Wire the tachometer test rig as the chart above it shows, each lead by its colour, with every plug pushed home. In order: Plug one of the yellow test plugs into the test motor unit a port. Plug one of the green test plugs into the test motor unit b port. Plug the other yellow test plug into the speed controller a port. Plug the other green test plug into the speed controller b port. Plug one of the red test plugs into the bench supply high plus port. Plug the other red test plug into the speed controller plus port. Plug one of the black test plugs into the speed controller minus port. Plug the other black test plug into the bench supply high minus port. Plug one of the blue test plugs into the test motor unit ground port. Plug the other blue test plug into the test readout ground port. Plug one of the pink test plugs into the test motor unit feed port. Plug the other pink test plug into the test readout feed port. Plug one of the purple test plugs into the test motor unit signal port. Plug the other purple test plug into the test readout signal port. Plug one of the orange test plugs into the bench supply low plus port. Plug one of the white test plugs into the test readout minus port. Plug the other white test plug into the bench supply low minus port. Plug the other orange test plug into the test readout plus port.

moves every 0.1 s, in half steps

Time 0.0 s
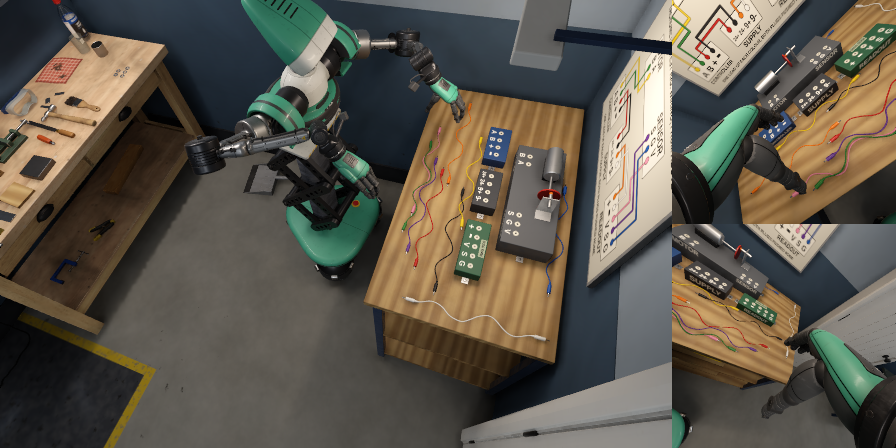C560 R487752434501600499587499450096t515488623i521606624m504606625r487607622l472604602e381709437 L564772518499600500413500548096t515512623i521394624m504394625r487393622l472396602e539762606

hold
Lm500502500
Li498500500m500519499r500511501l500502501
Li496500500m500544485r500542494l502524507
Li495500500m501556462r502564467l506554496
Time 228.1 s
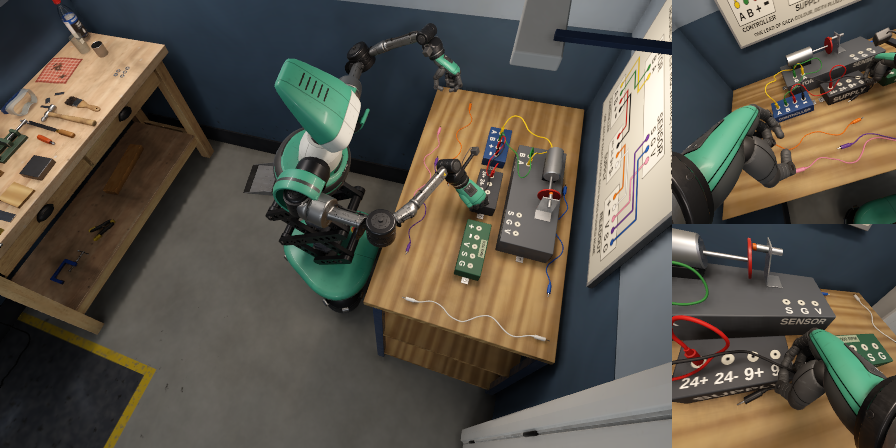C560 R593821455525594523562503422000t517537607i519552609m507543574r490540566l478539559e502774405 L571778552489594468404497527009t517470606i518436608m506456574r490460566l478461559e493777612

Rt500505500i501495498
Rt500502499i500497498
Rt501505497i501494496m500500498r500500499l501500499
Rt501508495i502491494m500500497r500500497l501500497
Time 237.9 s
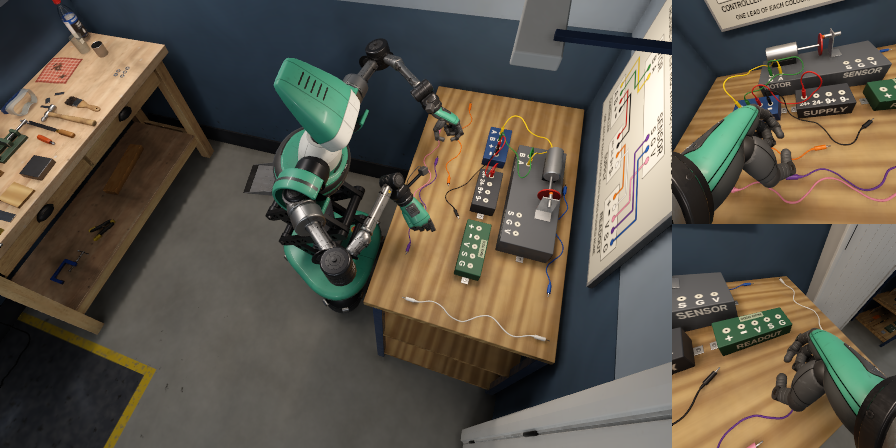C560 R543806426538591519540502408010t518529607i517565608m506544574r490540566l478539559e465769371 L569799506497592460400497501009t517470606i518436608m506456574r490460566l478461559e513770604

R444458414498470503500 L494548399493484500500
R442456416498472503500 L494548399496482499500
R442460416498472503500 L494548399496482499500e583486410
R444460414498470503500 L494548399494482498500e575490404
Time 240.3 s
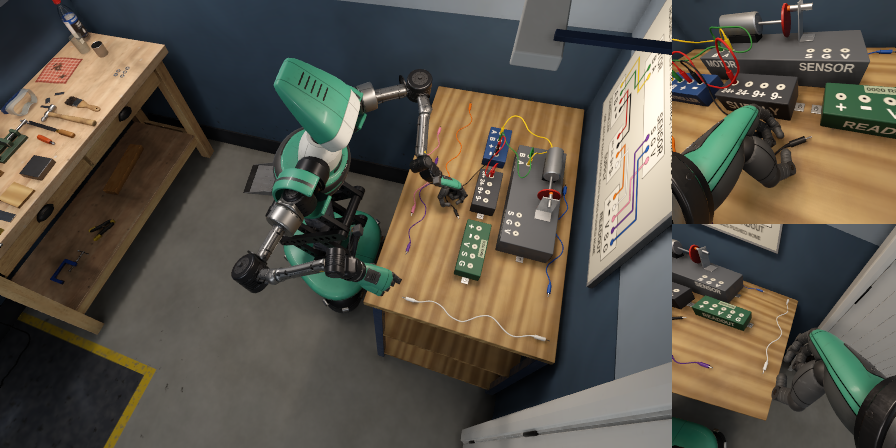C560 R502778367512594532590503457010t518529607i517565608m506544574r490540566l478539559e401775373 L572830455509588454403497476009t517470606i518436608m506456574r490460566l478461559e546771556

R500498500 L511532485e504510481
L505528494e503512490
L500528497e501514496
L500520500e500508497
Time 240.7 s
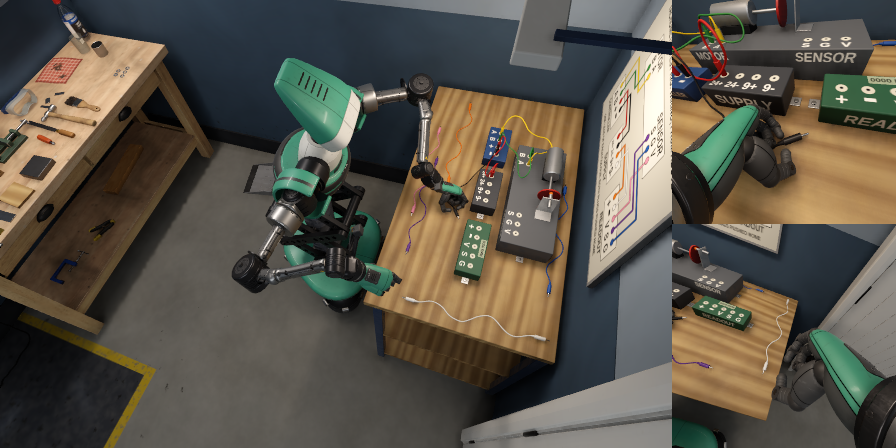C560 R502777367512594532590503457010t518529607i517565608m506544574r490540566l478539559e401775373 L573836454509588454403497476009t517470606i518436607m506456574r490460566l478461559e547774553

L499514502
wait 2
L499510502
Li500499502
Li499499502
Lt499501501
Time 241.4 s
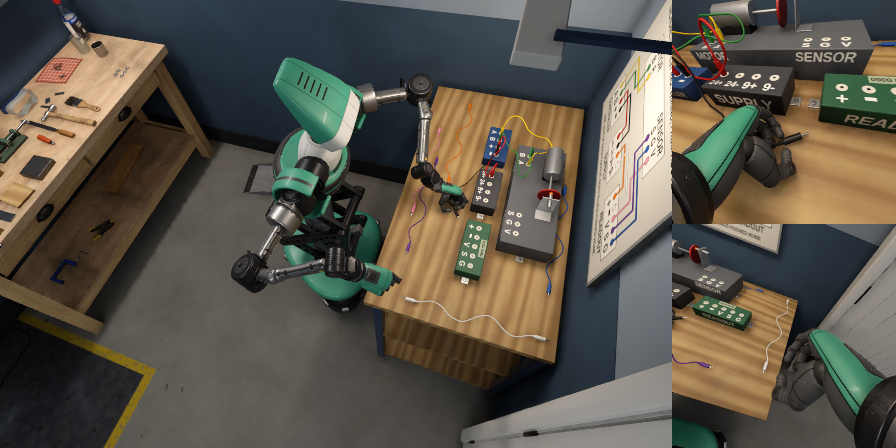C560 R502778367512594532590503457010t518529607i517565608m506544574r490540566l478539559e401775373 L573836454510588454403498476009t518470606i518436607m506456574r490460566l478461559e547774553

Li499499502
L499504502
L500500503
L501500506i499499502
L501502506
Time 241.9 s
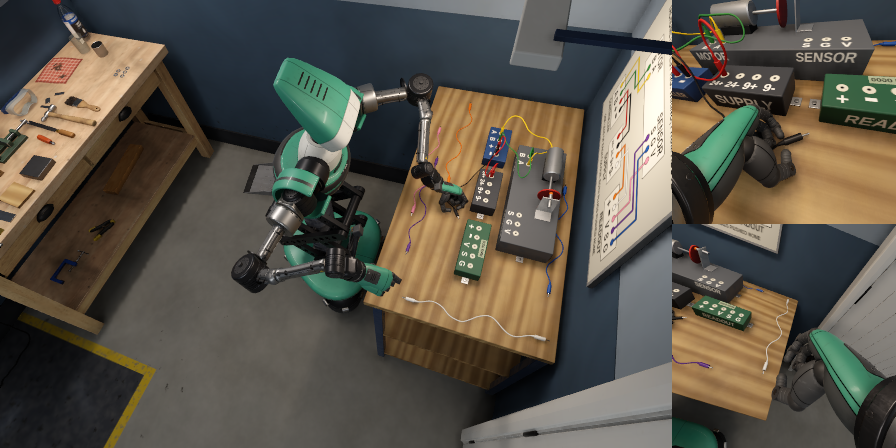C560 R502778367512594532590503457010t518529607i517565608m506544574r490540566l478539559e401775373 L573835454509588454403498477009t517471607i518437608m506456574r490460566l478461559e547774553

L501508506
L500512503i499498501
L500512503
Lt500495500i500505501
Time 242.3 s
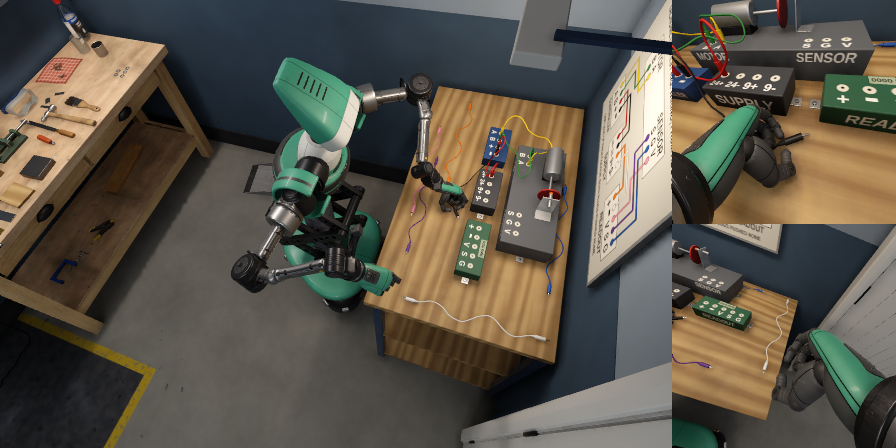C560 R502777367513594532590503457010t518529607i517565608m506544574r490540566l478539559e401775373 L573836454510588454403498477009t517471606i518437608m506456574r490460566l478461559e547774554

Li500505500
hold
Lt500497500i501505500
hold
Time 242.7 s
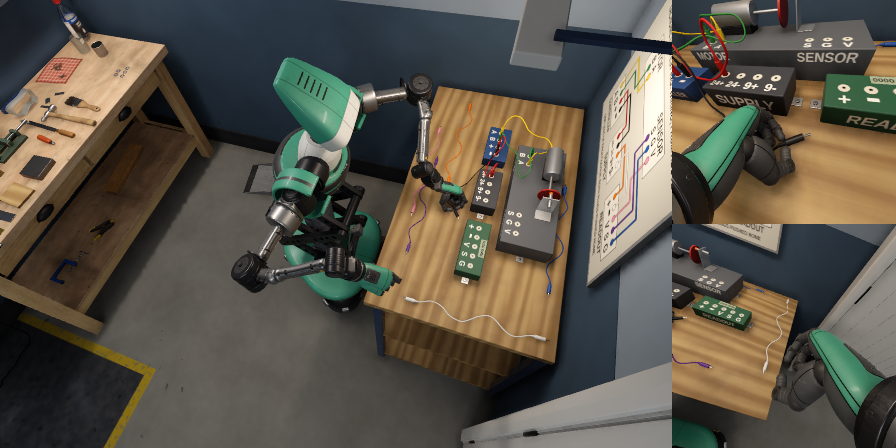C560 R502777367512594532590503457010t518529607i517565608m506544574r490540566l478539559e401775373 L574836455509588454403498476001t518466606i519443607m506456574r490460566l478461559e547774554

Li500504501
Lt499498500i500504501
Lt499497500i500504500
Lt500500499i500501499
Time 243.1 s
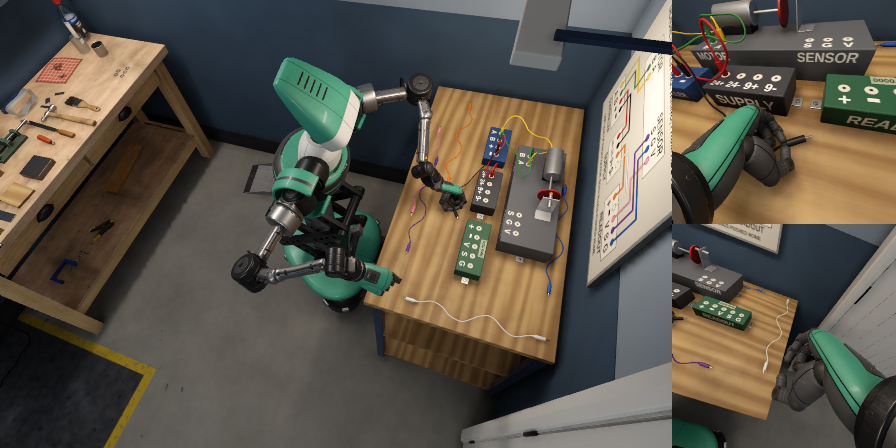C560 R502777367512594532590503457010t518529607i517565608m506544574r490540566l478539559e401775373 L574836455510588454403498476000t518465607i519445608m506456574r490460566l478461559e547774554

Lt500497498i501503498m500500498r500500498l501500498
Lt500494496i501506496m500500497r500500497
Lt500493497m500500497l501499497
L499506502i501506498m500500497r500500497
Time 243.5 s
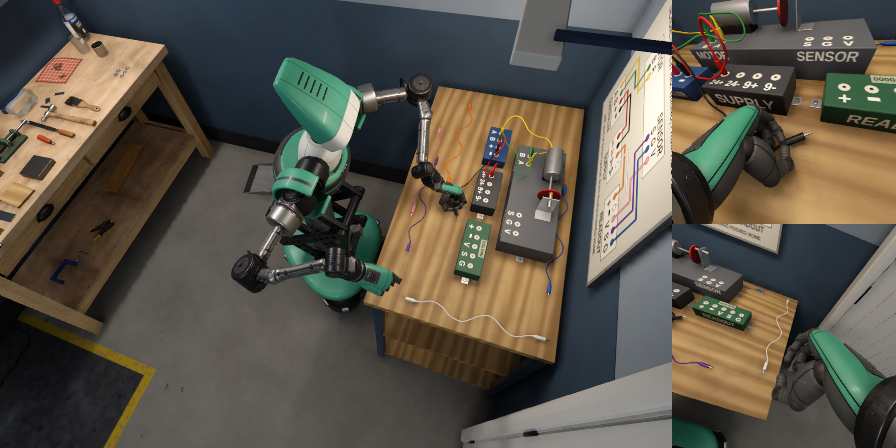C560 R502777367512594532590503457010t518529607i517565608m506544574r490540566l478539559e401775373 L574836455509588454403498476000t518464605i519446606m506456571r490460563l479460557e547774554

L499500502m500500497r500500497l501500498
L499490502t500494498i501506498m500500497l500500498
L499480502t500493497m500500497r500500497l500500498
L500464500t500495498i500504498m500500497l500500498
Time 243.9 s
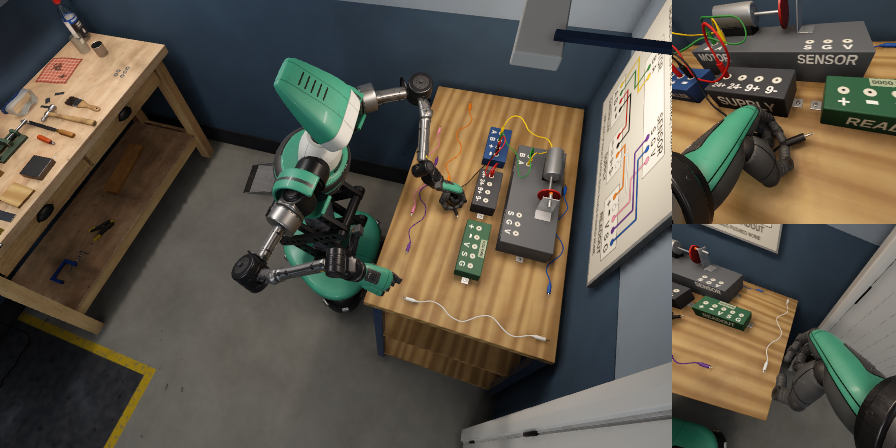C560 R502778367512594532590503457010t518529607i517565608m506544574r490540566l478539559e401775373 L574833455509588454403497476000t518464605i519447607m507456567r490460560l479460554e547774554

L500452500t500497499i500502499m500500497r500499497l500499498e499474504
L498446499m500500497e498472506
L500452500e498476503
L500464500r500498499
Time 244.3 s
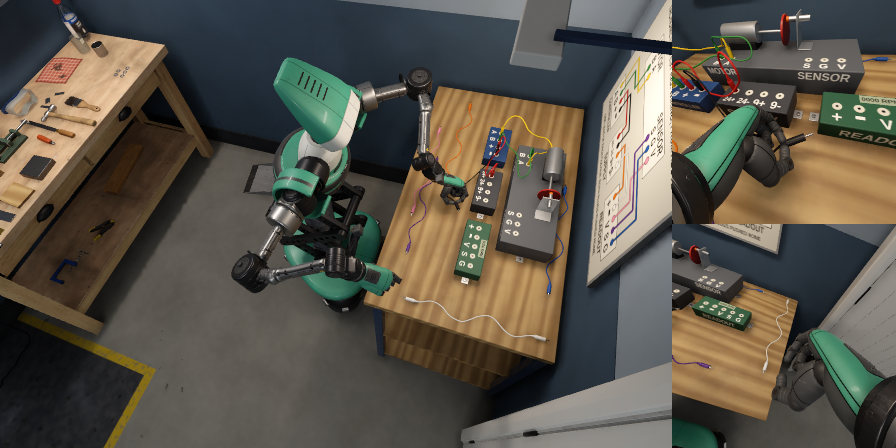C560 R502777367512594532590503457010t518529607i517565608m506544574r490540566l478539559e401775373 L573823455509588454403498476000t518464606i519446607m507456564r490459558l479459553e546769555

hold
L500496500
hold
hold
hold
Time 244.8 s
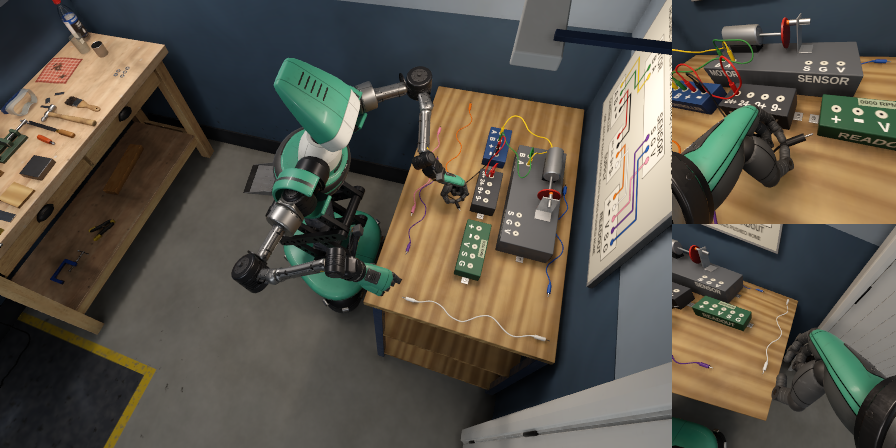C560 R502777367512594532590503457010t518529607i517565608m506544574r490540566l478539559e401775373 L573822455509588454403497476000t518464606i519446607m507456564r490458557l479459553e546768555

L503496502504506501500t501495498i501504498
L506494505512512501500m500499500r499500499l500499499
L511492508518518503500m500499499
L513490509523522502500
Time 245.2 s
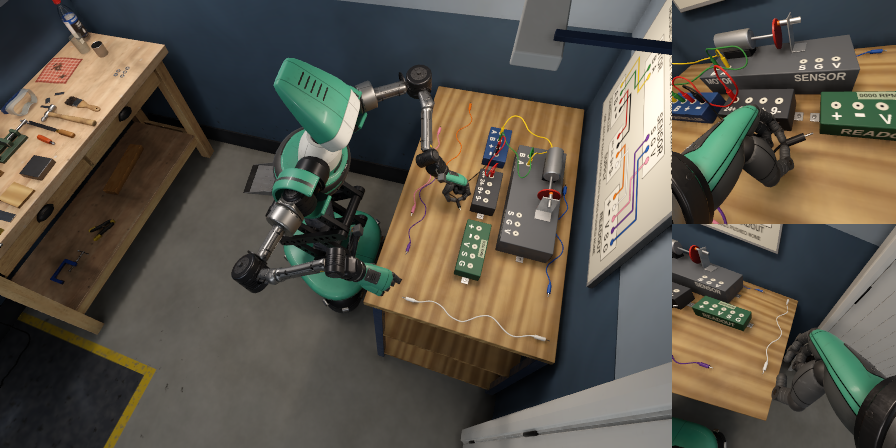C560 R502777367512594532590503457010t518529607i517565608m506544574r490540566l478539559e401775373 L575821456503592462401498486000t518464606i519446607m507455564r490458557l478458552e546766556

L515488511526524502500r500499499l500500499
L515488511527526500500
L515488511527526500500
L513490512528526498500
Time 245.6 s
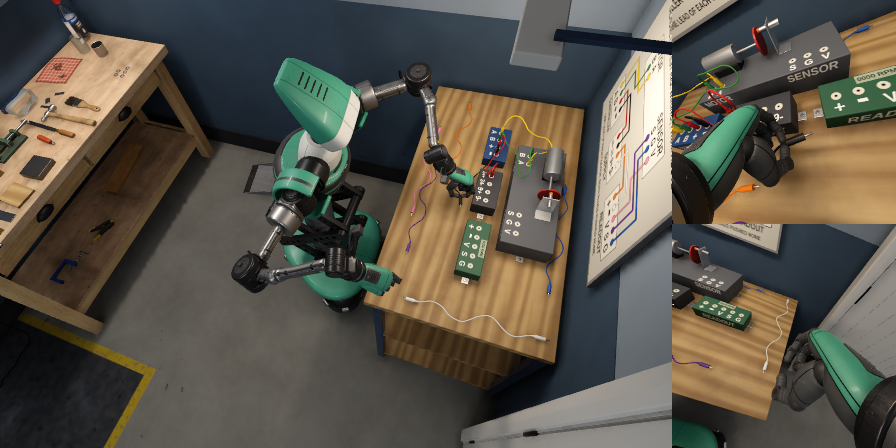C560 R502777367512594532590503457010t518529607i517565608m506544574r490540566l478539559e401775373 L578819459497598481400498504000t518464606i519446607m507455563r490457556l478458551e546763555

L513488512528526496500
L515490511526526494500e497476490
L515488511526526494500e498478486
L513488509528526493500
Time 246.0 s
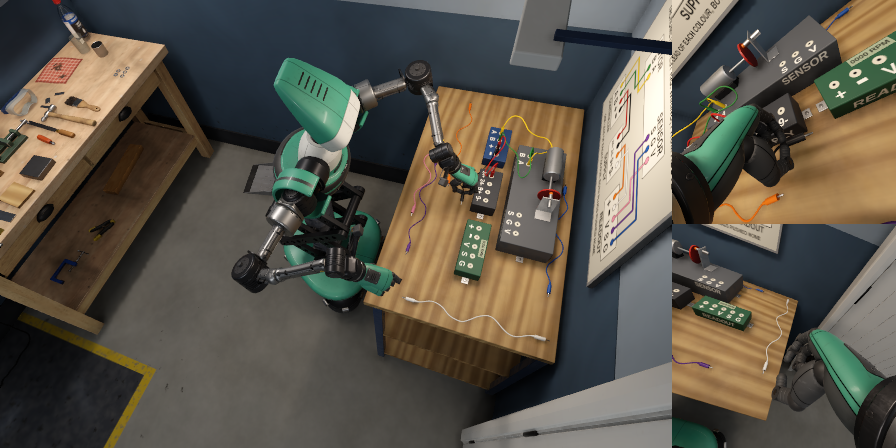C560 R502778367512594532590503457010t518529607i517565608m506544574r490540566l478539559e401775373 L580817462499600498402499521000t518464606i519446607m507455563r490457556l478458551e545759553

L513490509526526492500
L513490512524526490500
L513488512525524489500
L513488512524524488500
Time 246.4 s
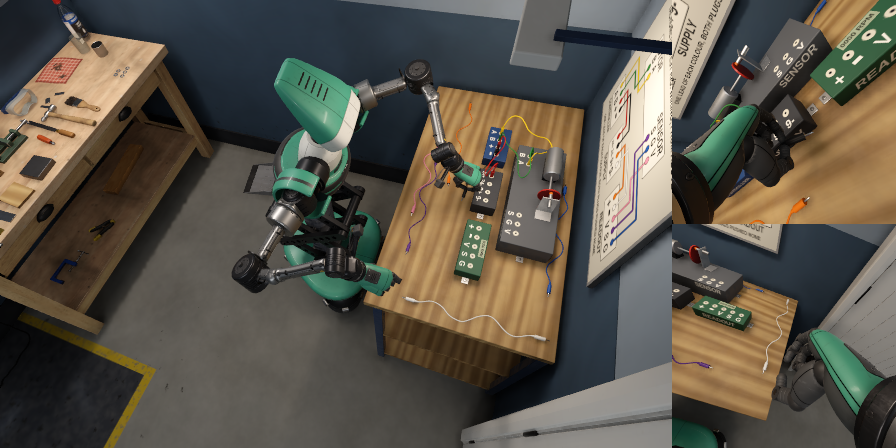C560 R502777367512594532590503457010t518529607i517565608m506544574r490540566l478539559e401775373 L583815465507598517408500539000t518464606i519446607m507455563r490457556l478458551e545756551

L513490509524526488500
L512490511523526485500
L512488511522526484500e496482499
L513488512522526484500
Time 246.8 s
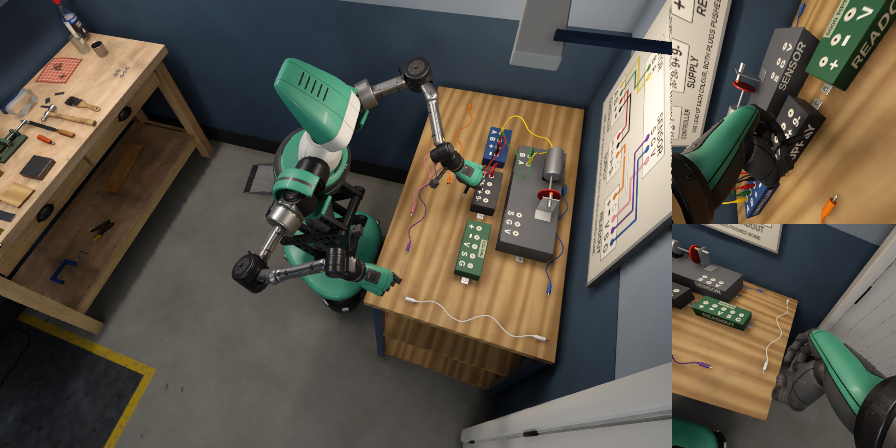C560 R502778367512594532590503457010t518529607i517565608m506544574r490540566l478539559e402775373 L586813467521593530417501555000t518464606i519446607m507455563r490457556l478458551e544754550

L513488512520526483500
L512490511520524483500
L512490511519524481500
L512490511517526480500
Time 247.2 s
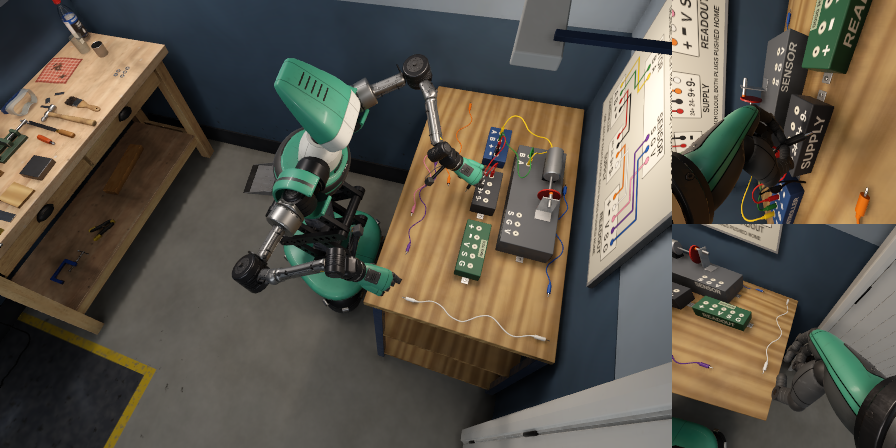C560 R502778367512594532590503457010t518529607i517565608m506544574r490540566l478539559e402775373 L590810470541582539430502571000t518464606i519446607m507455563r490457556l478458551e543752552

L513490512518526479500
L513490512518524479500
L513490512515524479500e493490520
L512490511514526478500e491488526
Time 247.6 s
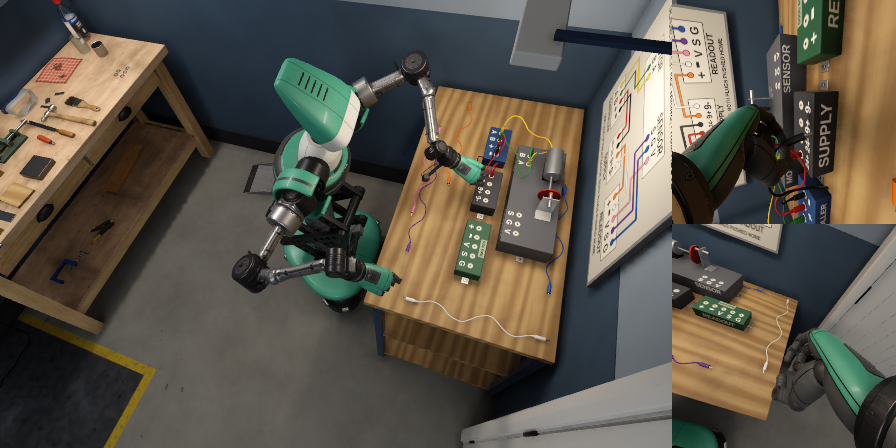C560 R502777367512594532590503457010t518529607i517565608m506544574r490540566l478539559e401775373 L594808473558571539443502582000t518464606i519446607m507455563r490457556l478458551e542750555

L513490512512526477500
L513492512510526475500
L513490512510524475500
L512490511510524475500
